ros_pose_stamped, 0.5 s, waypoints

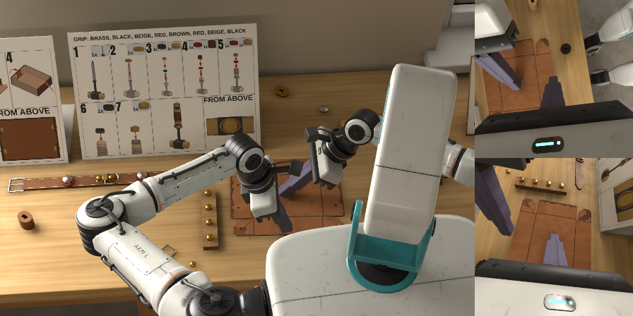R 537 43 20, 7 57 -82, 99 -11 1, 0. L 431 62 39, -4 -33 -94, -99 11 1, 0. Base. Camera -490 271 1407, 63 -7 -77, -14 -99 -2
right_pose: {position: {x: 0.5373, y: 0.0427, z: 0.0196}, orientation: {x: -0.708, y: -0.637, z: -0.230, w: 0.199}}
right_gripper: {position: 0.0000}
left_pose: {position: {x: 0.4311, y: 0.0617, z: 0.0389}, orientation: {x: 0.656, y: -0.735, z: 0.111, w: 0.129}}
left_gripper: {position: 0.0000}
base: {forward: 0.0000, left: 0.0000, turn_left: 0.000}

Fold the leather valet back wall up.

right_pose: {position: {x: 0.5353, y: 0.0423, z: 0.0117}, orientation: {x: -0.710, y: -0.638, z: -0.223, w: 0.199}}
left_pose: {position: {x: 0.4655, y: 0.0576, z: 0.0592}, orientation: {x: 0.656, y: -0.735, z: 0.113, w: 0.128}}
base: {forward: -0.0001, left: 0.0000, turn_left: 0.000}
